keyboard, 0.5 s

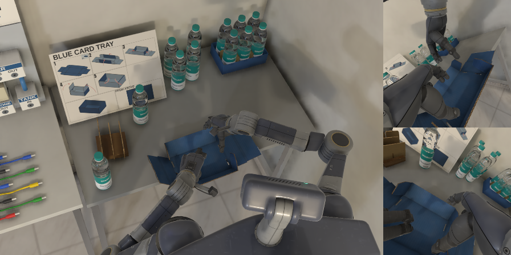R 185 1502 933, -10 99 -13, -43 7 90, 96, tips 15 -12 123, 24 105 124, 6 106 125, -10 40 66, -21 39 59. L 131 1535 822, 18 92 34, -21 37 -90, 72, tips 15 -3 125, 24 -91 126, 6 -90 125, -10 -40 66, -22 -39 59. Base. Camera 1635, 6 84 54, 100 -7 0

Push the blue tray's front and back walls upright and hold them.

R> a19 f8 s6 k4 e1 l2 L> d10 r7 s14 i5 q18 l7
